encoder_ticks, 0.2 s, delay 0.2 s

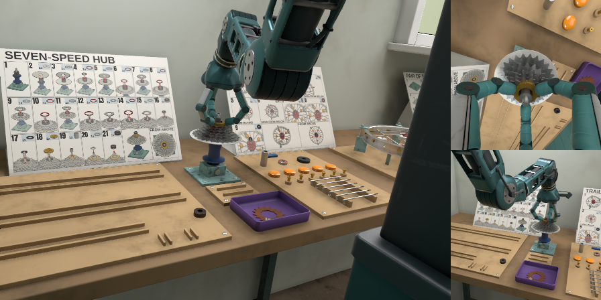R joints 20 26 83 6 -69 171, 562 -163 132, 0 0 -100, -98 19 0, 35, tips 0 -27 136, 22 13 135, -21 12 135. Torso joints 776. Base. Camera -198 317 367, 79 -53 -32, -52 -84 11
2275,2342,2994,2120,1260,3995,35,0,-27,136,22,13,135,-21,12,135,776,0,0,2048

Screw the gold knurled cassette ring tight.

2276,2341,2991,2120,1262,3993,44,0,-32,136,25,15,136,-25,14,136,776,0,0,2048
